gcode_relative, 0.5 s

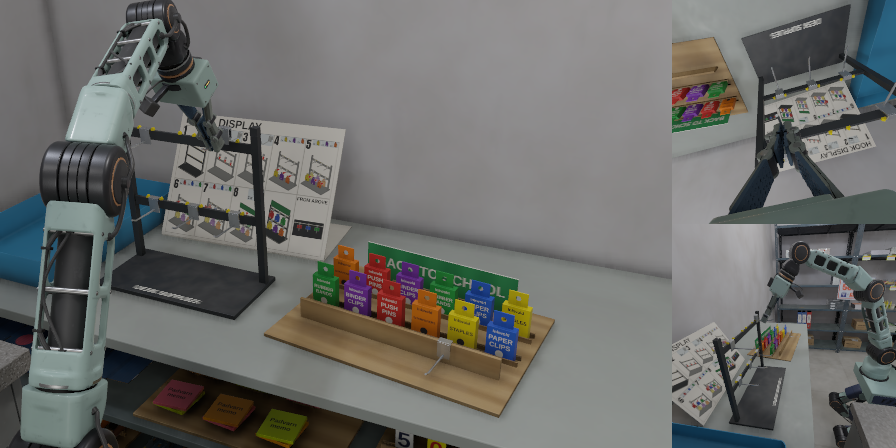R 628 172 334, 50 3 -86, -5 100 1, 2. Base. Camera -437 -622 780, 81 41 -43, 45 -89 -1

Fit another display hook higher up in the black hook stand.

G91 G1 X2.1 Y0.2 Z0.0 A0.0 B0.0 C0.0 S0.0
